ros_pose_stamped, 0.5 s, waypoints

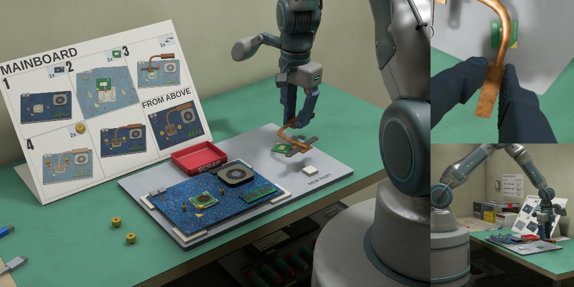R 595 -16 68, 5 3 -100, 86 50 6, 19. Camera -554 439 710, 85 -20 -49, -26 -96 -5
pose: {position: {x: 0.5947, y: -0.0164, z: 0.0679}, orientation: {x: 0.499, y: 0.866, z: 0.026, w: 0.015}}
gripper: {position: 0.0186}

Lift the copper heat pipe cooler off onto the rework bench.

pose: {position: {x: 0.6437, y: -0.1421, z: 0.0646}, orientation: {x: 0.446, y: 0.894, z: 0.034, w: 0.022}}
gripper: {position: 0.0094}
